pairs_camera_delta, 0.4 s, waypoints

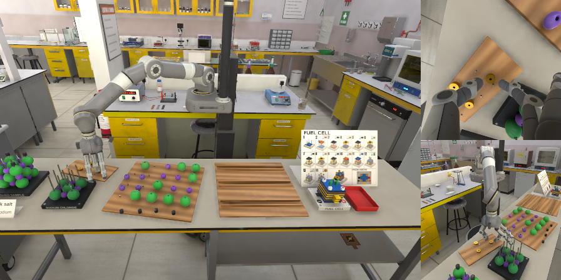R -583 134 1191, -3 87 49, 42 46 -78, 32, tips 0 -29 176, 30 125 157, 0 27 178, -30 124 157. Base. Camera 775, 3 -87 -49

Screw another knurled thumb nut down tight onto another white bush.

position x=+0 y=+16 z=+9 rotation rx=-0.1 ry=+0.0 rz=+0.0 grip=+1 thumb thumb_x=+0 thumb_y=+0 thumb_z=+0 index index_x=+0 index_y=+0 index_z=+1 middle middle_x=+0 middle_y=+0 middle_z=+0 ring ring_x=+0 ring_y=+0 ring_z=+0 | base forward=+0 left=+0 turn_left=+0.0
